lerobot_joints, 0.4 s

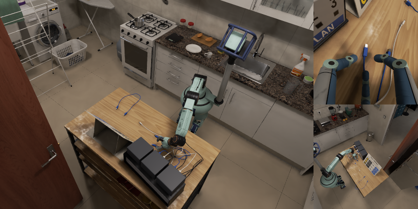R joints -20 61 52 139 -77 31, 632 79 51, 6 -62 -78, -100 -9 -1, 46, tips 0 -31 147, 27 16 146, -27 15 147. Torso joints 291. Base. Camera 1480 641 1574, -56 -41 -72, -64 77 6
{"j1.pos": -20.3, "j2.pos": 61.3, "j3.pos": 51.8, "j4.pos": 139.1, "j5.pos": -76.5, "j6.pos": 31.3, "grip.pos": 32, "thumb_x.pos": 0.0, "thumb_y.pos": -31.0, "thumb_z.pos": 146.9, "index_x.pos": 27.0, "index_y.pos": 15.6, "index_z.pos": 146.4, "middle_x.pos": -26.8, "middle_y.pos": 15.3, "middle_z.pos": 146.9, "t1.pos": 290.9, "forward.pos": 0.0, "left.pos": 0.0, "turn_left.pos": 0.0}

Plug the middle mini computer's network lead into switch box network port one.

{"j1.pos": -17.9, "j2.pos": 60.7, "j3.pos": 54.6, "j4.pos": 138.6, "j5.pos": -73.0, "j6.pos": 30.7, "grip.pos": 25, "thumb_x.pos": 0.0, "thumb_y.pos": -24.6, "thumb_z.pos": 146.9, "index_x.pos": 23.5, "index_y.pos": 13.6, "index_z.pos": 146.9, "middle_x.pos": -22.3, "middle_y.pos": 12.8, "middle_z.pos": 146.9, "t1.pos": 290.9, "forward.pos": 0.0, "left.pos": 0.0, "turn_left.pos": 0.0}
